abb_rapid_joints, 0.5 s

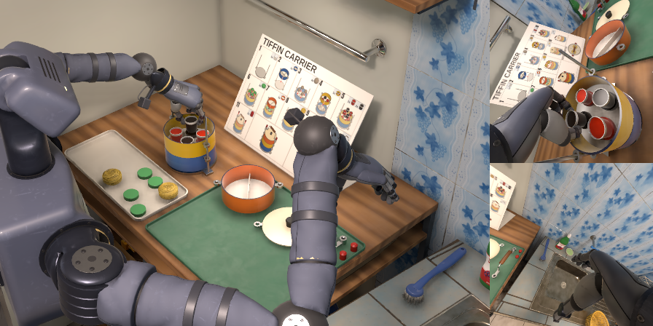R joints 84 46 -53 104 -117 99 -134, 569 -227 392, 0 0 -100, 100 0 0, 96, tips 15 -12 123, 21 106 124, 4 106 125, -13 107 122, -28 104 102. L joints 54 76 -69 78 103 -36 -50, 566 519 106, 18 19 -97, -81 58 -3, 17, tips 15 -24 124, 15 -67 125, 6 -45 62, -10 -42 56, -22 -42 51. Torso joints 711. Base. Camera -93 -1064 1332, 36 69 -63, 88 -47 -1
T_ROB_R: MoveAbsJ [84.2,46.4,-53.2,104.3,-116.6,99.2,-133.6], vmax, fine, tool0;
T_ROB_R: g_MoveTo 96.0;
T_ROB_R: Set_thumb [15.0,-12.0,123.1];
T_ROB_R: Set_index [21.1,105.6,124.2];
T_ROB_R: Set_middle [4.0,106.3,125.3];
T_ROB_R: Set_ring [-12.5,106.7,121.6];
T_ROB_R: Set_little [-28.1,104.4,102.2];
T_ROB_L: MoveAbsJ [54.0,75.5,-68.8,77.5,102.8,-35.9,-50.2], vmax, fine, tool0;
T_ROB_L: g_MoveTo 16.9;
T_ROB_L: Set_thumb [14.9,-24.0,124.0];
T_ROB_L: Set_index [15.0,-66.6,125.2];
T_ROB_L: Set_middle [6.2,-45.2,62.4];
T_ROB_L: Set_ring [-10.5,-42.5,56.1];
T_ROB_L: Set_little [-21.9,-41.6,51.3];
Set_torso [711.2];
Set_base [0.0,0.0,0.0];

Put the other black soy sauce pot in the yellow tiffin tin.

T_ROB_L: MoveAbsJ [52.8,74.7,-68.7,76.5,103.8,-35.0,-52.1], vmax, fine, tool0;
T_ROB_L: g_MoveTo 1.4;
T_ROB_L: Set_thumb [15.9,-38.2,120.5];
T_ROB_L: Set_index [16.5,-53.3,121.4];
T_ROB_L: Set_middle [6.2,-45.2,62.3];
T_ROB_L: Set_ring [-10.7,-42.7,55.7];
T_ROB_L: Set_little [-21.4,-41.5,51.2];
